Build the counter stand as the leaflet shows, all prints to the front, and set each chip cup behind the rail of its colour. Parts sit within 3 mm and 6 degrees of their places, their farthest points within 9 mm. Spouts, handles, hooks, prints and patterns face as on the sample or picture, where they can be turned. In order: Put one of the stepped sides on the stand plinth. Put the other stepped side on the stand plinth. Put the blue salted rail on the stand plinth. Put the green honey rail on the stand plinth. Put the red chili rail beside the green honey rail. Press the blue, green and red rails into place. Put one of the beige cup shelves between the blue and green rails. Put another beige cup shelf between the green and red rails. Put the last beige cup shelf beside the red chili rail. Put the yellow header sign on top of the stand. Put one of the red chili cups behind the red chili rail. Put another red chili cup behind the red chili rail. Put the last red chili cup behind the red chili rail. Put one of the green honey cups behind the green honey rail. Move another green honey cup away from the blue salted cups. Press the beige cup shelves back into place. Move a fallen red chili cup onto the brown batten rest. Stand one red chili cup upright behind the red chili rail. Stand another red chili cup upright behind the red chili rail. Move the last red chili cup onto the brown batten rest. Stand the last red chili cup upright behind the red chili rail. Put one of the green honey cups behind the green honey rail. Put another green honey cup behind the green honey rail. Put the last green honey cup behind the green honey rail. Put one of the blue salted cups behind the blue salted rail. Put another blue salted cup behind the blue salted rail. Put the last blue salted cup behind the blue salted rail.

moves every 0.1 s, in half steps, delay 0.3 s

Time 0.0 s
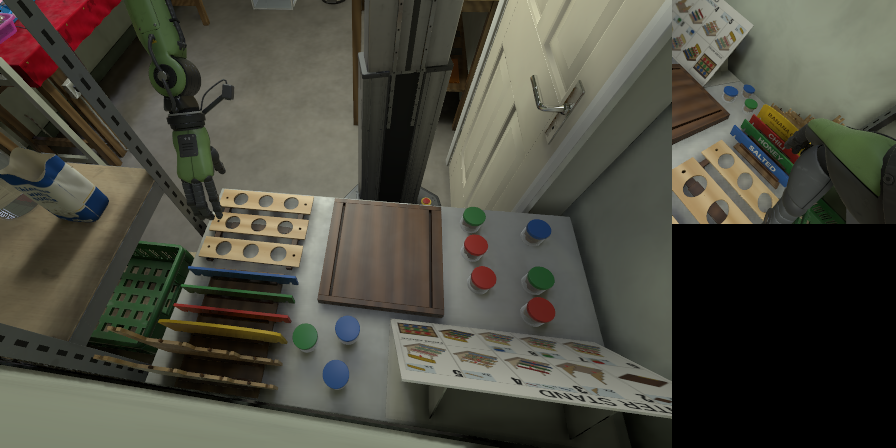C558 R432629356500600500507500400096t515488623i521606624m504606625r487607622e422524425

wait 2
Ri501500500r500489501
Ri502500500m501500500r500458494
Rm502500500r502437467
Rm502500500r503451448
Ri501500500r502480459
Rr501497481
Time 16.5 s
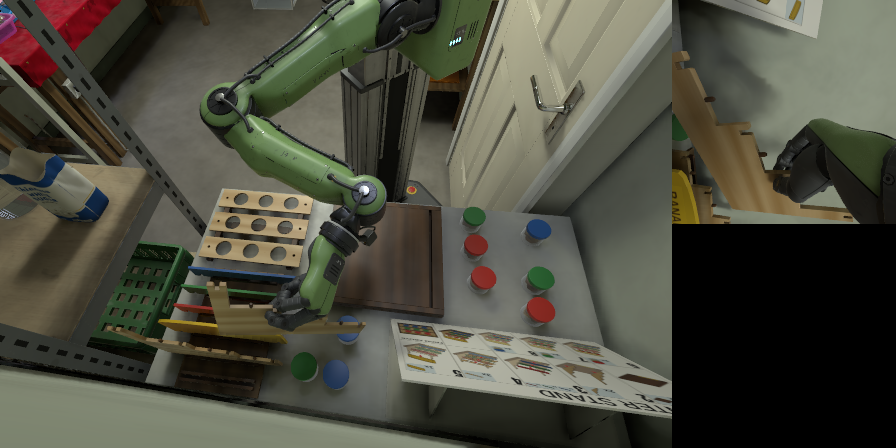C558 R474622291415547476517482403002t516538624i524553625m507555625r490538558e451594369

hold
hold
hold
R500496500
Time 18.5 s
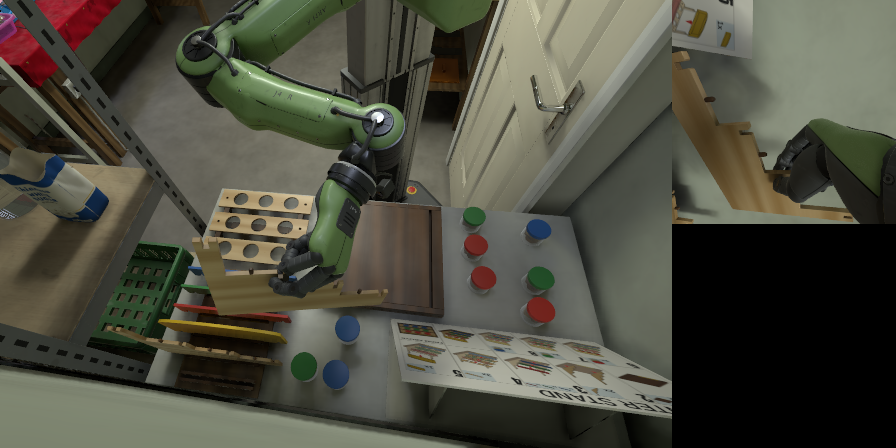C558 R478593292417549474519482404002t516538624i524553625m507555625r490538558e452566369

hold
hold
B499500501
B494500510
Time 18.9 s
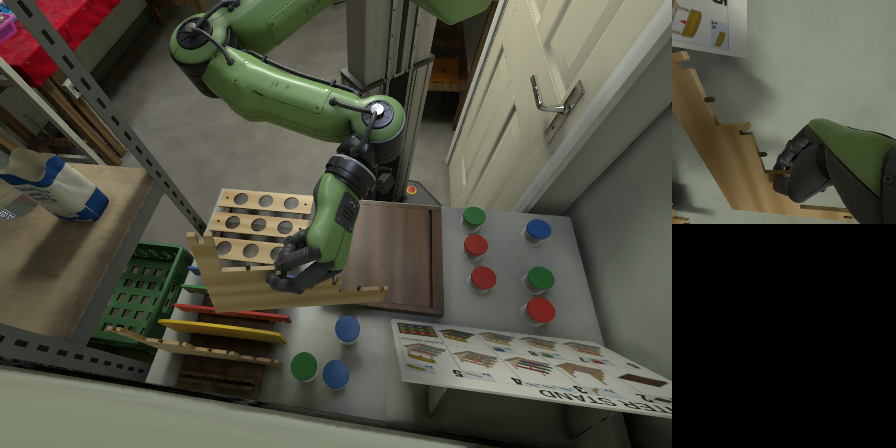C558 R478592293417549474519482404002t516538624i524553625m507555625r490538558e452565369

B484500527
B474499545
R502496506 B468498555
B469498554
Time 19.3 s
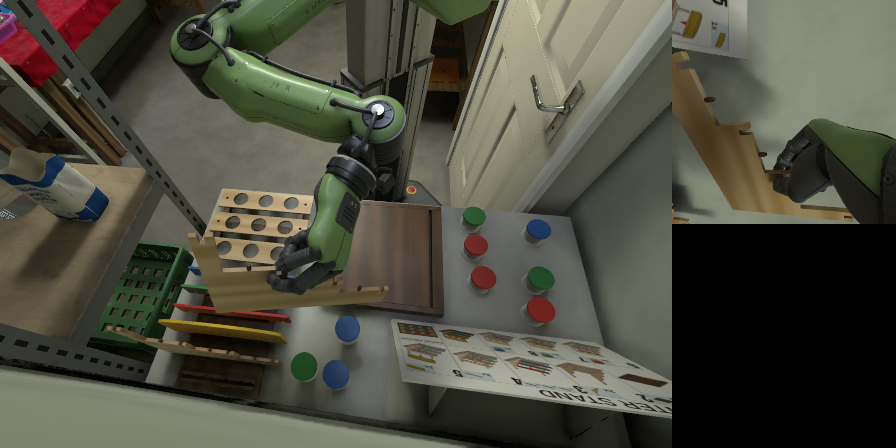C558 R480592292417549473521482404002t516538624i524553625m507555625r490538558e453565369

R502498500 B475499541
B486500521
R501502494
R501502496
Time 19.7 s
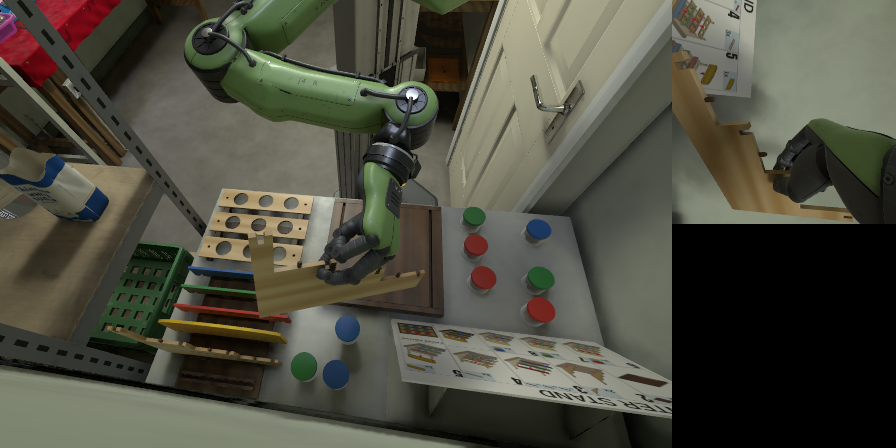C558 R497592295423549461535482408002t516538624i524553625m507555625r490538558e459566366

hold
hold
hold
hold
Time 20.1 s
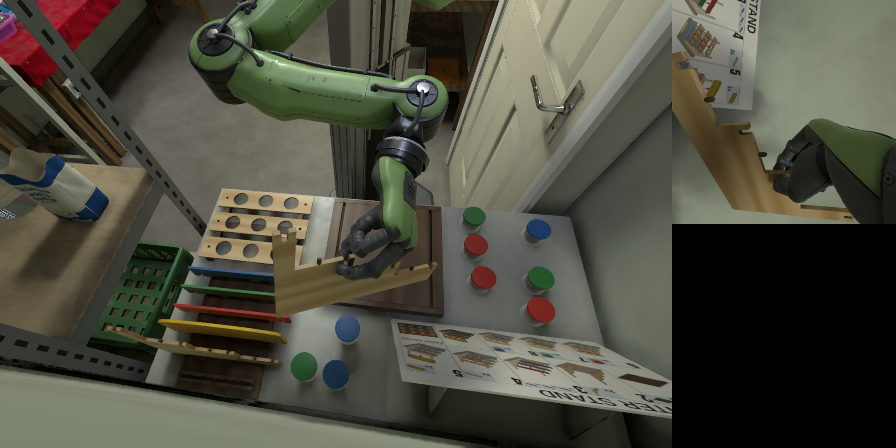C558 R499592295423549459537482409002t516538624i524553625m507555625r490538558e459565366

hold
hold
hold
hold
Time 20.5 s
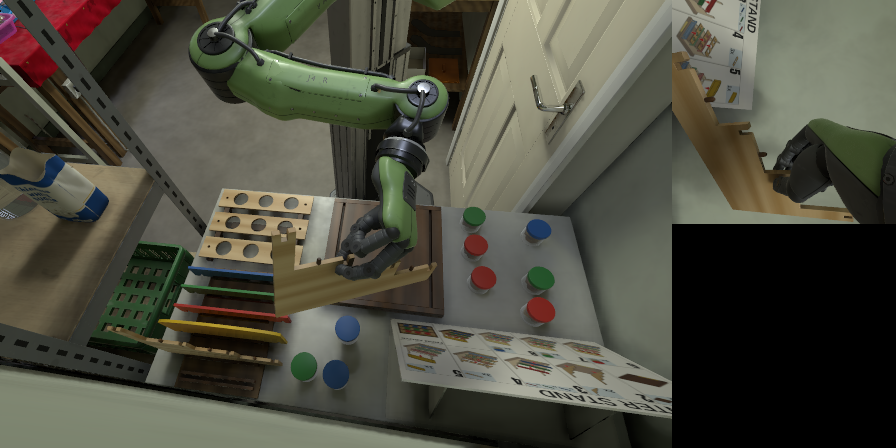C558 R499592295423549459537482409002t516538624i524553625m507555625r490538558e459565366

R507506505502496500500
R517516511504492499500
R529530519508484499500
R539540524512478498500
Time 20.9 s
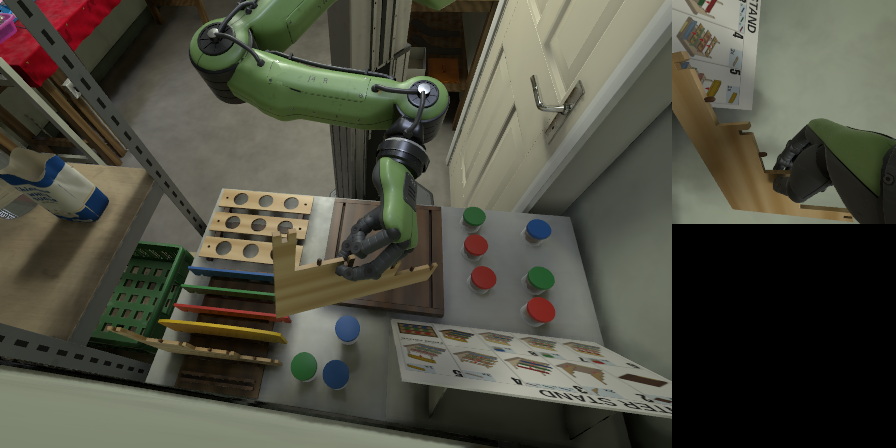C558 R499592295423549459537482409002t516538624i524553625m507555625r490538558e459566366

R546546531514474498500
R550548532515472496500
R550550532513472496500
R550550532513470496500
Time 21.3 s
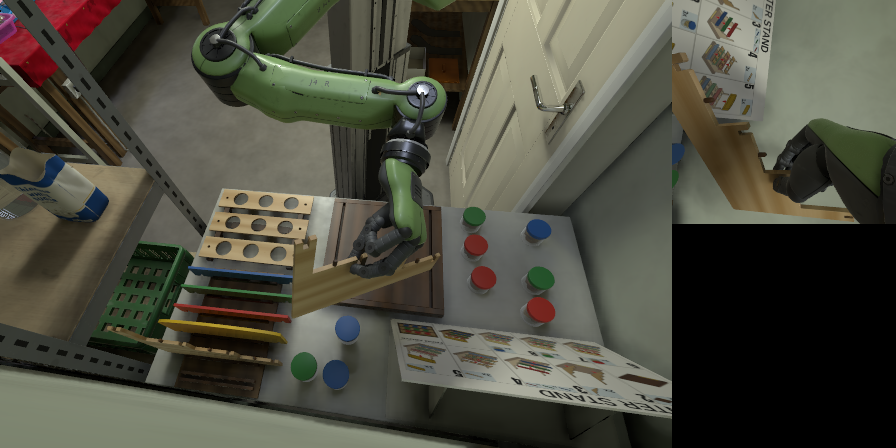C558 R506599299429553453548488413002t516538624i524553625m507555625r490538558e459570368

R547550534513470496500
R547550534513470496500
R547548534511470496500
R547548536511470496500
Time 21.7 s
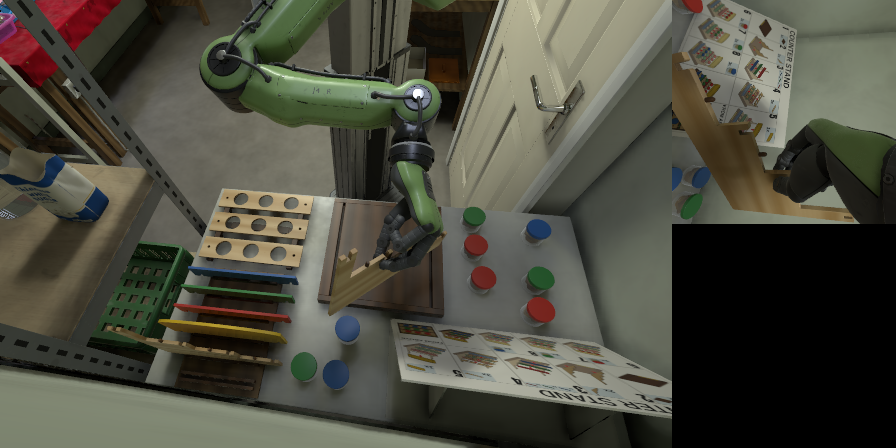C558 R516609305441559445565494424001t516538624i524554625m507555625r490538558e458576372

R545548535509470495500
R545548535509470495500
R543548535507470493500
R543548535505468493500
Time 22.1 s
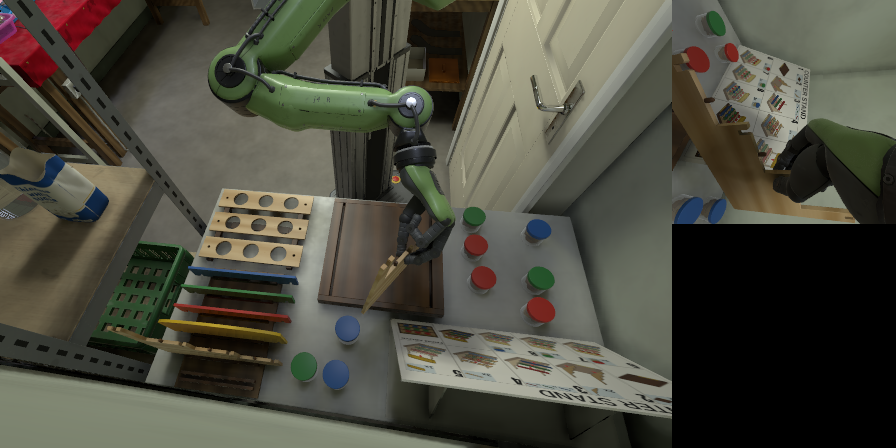C558 R526620312455565439580498439001t516538624i524554625m507555625r490538558e458584378

R541548535503468492500
R539548534501470492500
R535548532499470492500
R533546532497470491500
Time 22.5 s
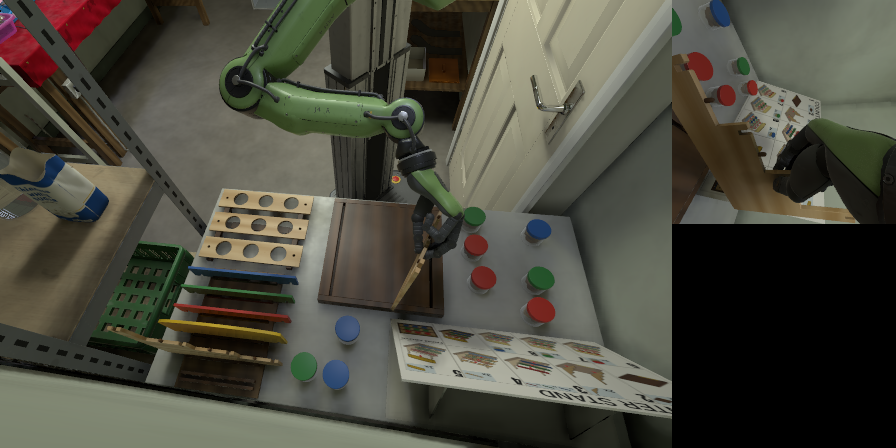C558 R536630319472570434591497459001t516538624i524554625m507555625r490538558e458593386

R526542526495474491500
R519538521493478493500
R510530512495484495500
R505520507496490497500
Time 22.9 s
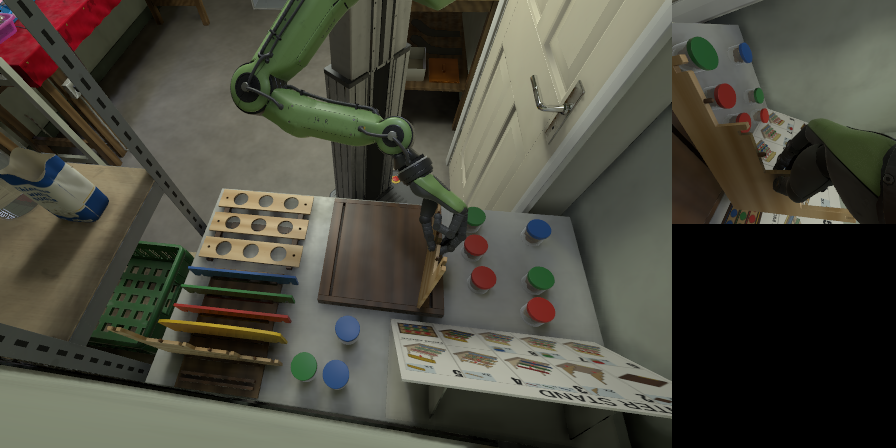C558 R544640325491570429597491479001t516538624i524554625m507555625r490538558e459600396

hold
R502502502
R500498500500500500500
hold
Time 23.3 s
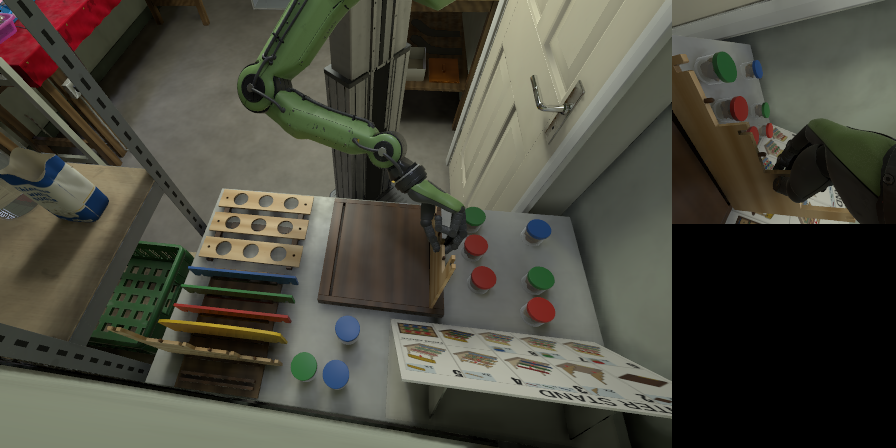C558 R547645327500567426599487489001t516538624i524554625m507555625r490538558e460602400

R500498500
hold
hold
R500500502
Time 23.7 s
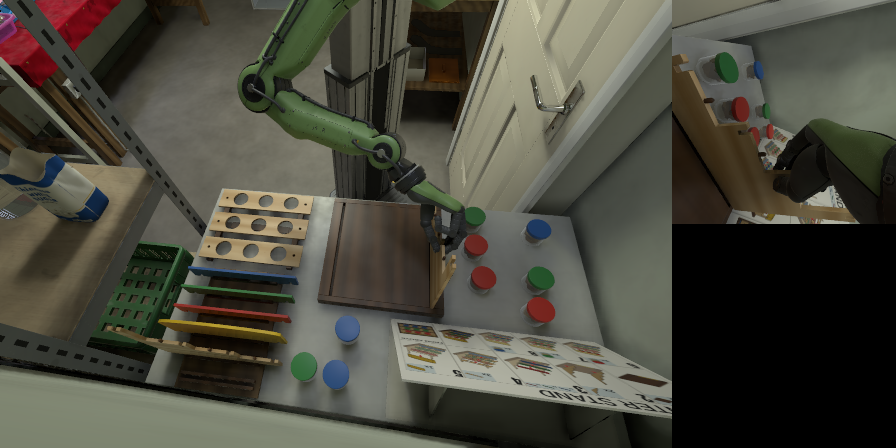C558 R547645327501567426599487489001t516538624i524554625m507555625r490538558e460602400

R499498504500498498500
R499498506502498498500
R499498506502498498500
R499498504
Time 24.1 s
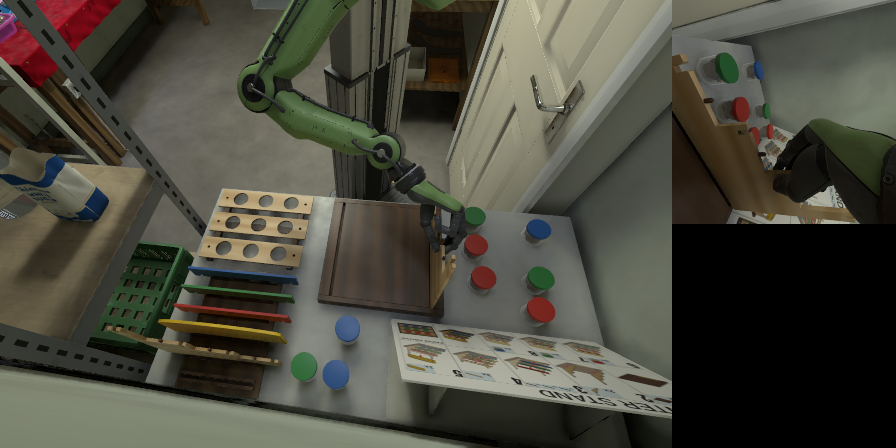C558 R547645327501567426599487489001t516538624i524554625m507555625r490538558e460602400

hold
hold
hold
hold
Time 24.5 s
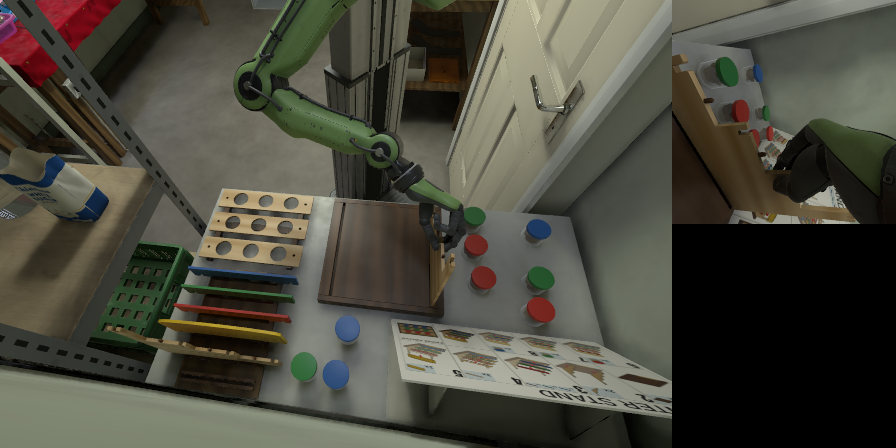C558 R546645328502568426599486490001t516538624i524554625m507555625r490538558e459600400

R500504500
R500506500500500498500
R500508500
R498508500
R498508500
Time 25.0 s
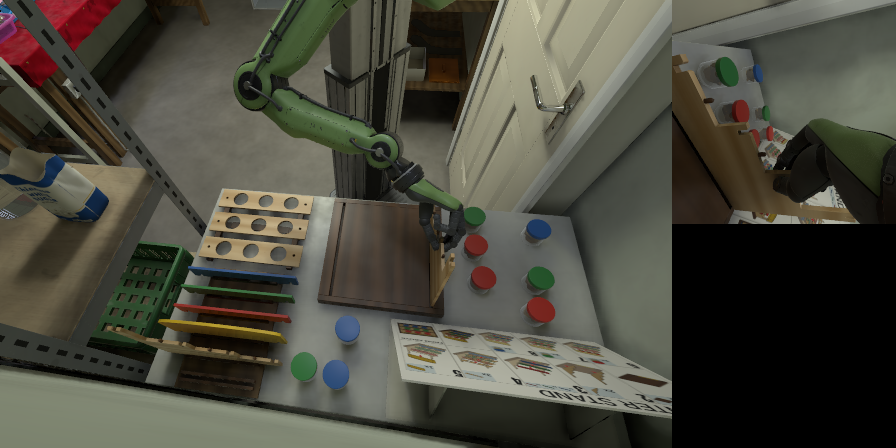C558 R546645328502568426598486490001t516538624i524554625m507555625r490538558e459601400

R498506498
hold
R500502500
hold
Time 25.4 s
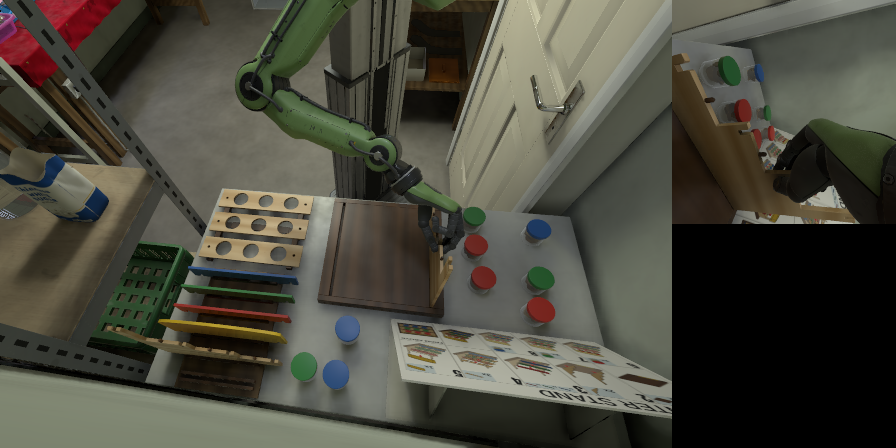C558 R546647328503568427598485490001t515538624i524554625m507555625r490538558e459602401

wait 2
Rt501514495i499494498m499494497r500503507
Rt503529486i497487494m498486492r500503504
R499504496t506541476i495480490m498480488r500502500
R495508491
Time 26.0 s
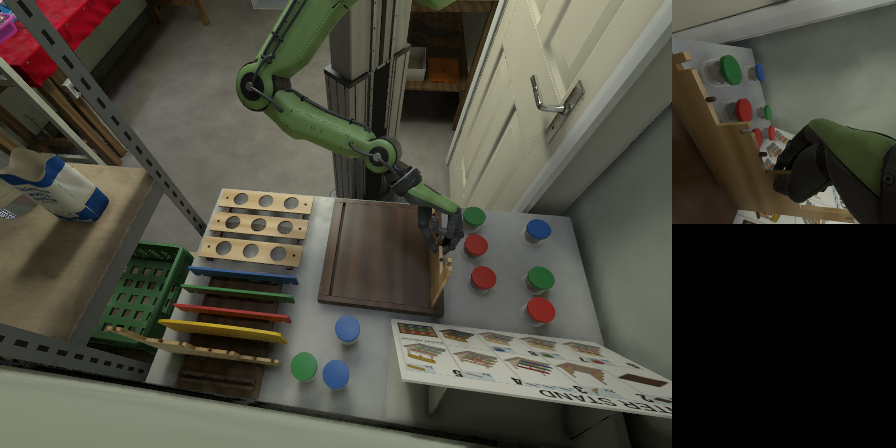C558 R546647328503568426598485490001t515538624i524554625m507555625r490538559e459602401

R497512491498500500500r500500497
R497516491t506539477r500501497
R499520494
R501520496500500500500
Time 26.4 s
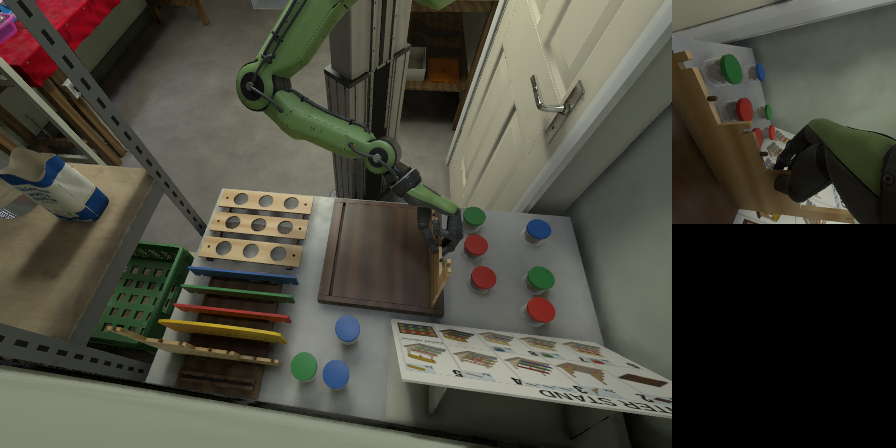C558 R546648327503567426598485490000t515539623i524553625m506554624r490540560e460602401

R498516498500500500500r500501498
hold
R496510497
hold
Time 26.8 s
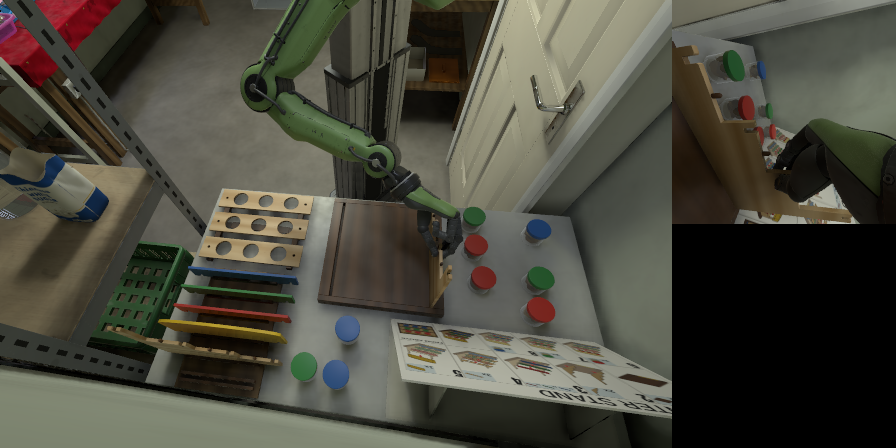C558 R546650326504566425598484491000t514540623i524553625m506555625r490542558e461604403

hold
hold
Rt504521491i497490495m499489494
Rt499500500i500499500m500499500
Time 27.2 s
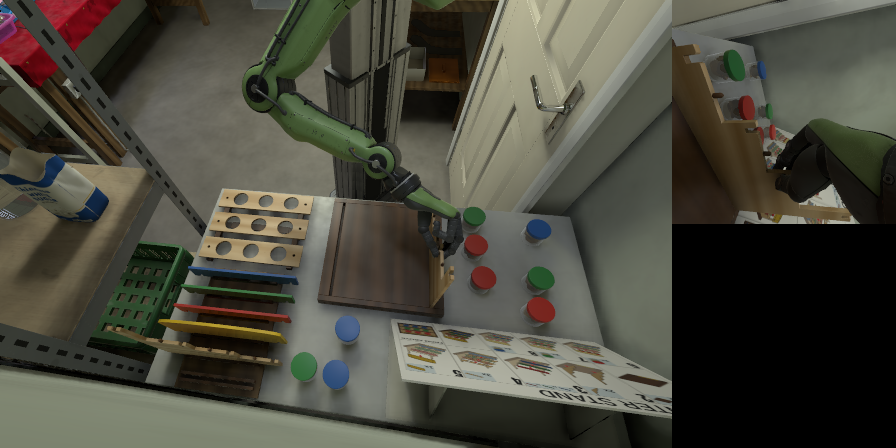C558 R547650326504566425598484491000t513539623i524553625m506555625r490542556e461604403

Rt500499500i500501500m500501500
Rt501498500i500502500m500502500
R498504498t501497500i500503500m500503500
Rt501495500i500506500m500505500r500499502
R500500502500500500500r500499505
Rt501497501r500499505
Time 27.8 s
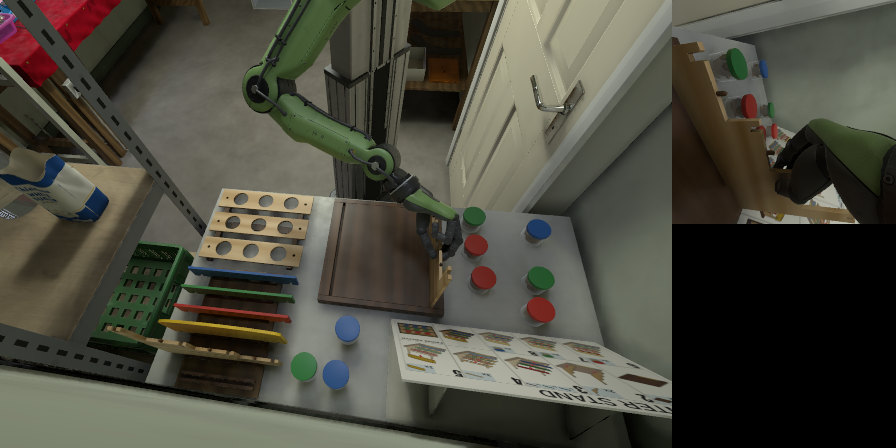C558 R546651326503566425598484490006t513536624i524556625m506558625r490542556e461605403

R502492500t501499501r500499506
R502480498502500500500r500499505
R503470507504502501500t501500500
R505466521508504503500r500500502
